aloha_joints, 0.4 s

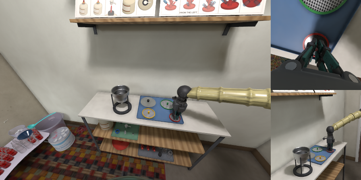R joints 114 49 58 116 99 71 57, 660 -203 29, 0 0 -100, 9 -100 0, 7. Torso joints 488. Camera 137 16 596, 81 16 -56, 19 -98 0
[1.986, 0.848, 1.019, 2.032, 1.721, 1.244, 0.997, 0.07, 0.488]

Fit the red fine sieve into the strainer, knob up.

[2.032, 0.847, 1.039, 2.030, 1.772, 1.283, 0.987, 0.00, 0.488]
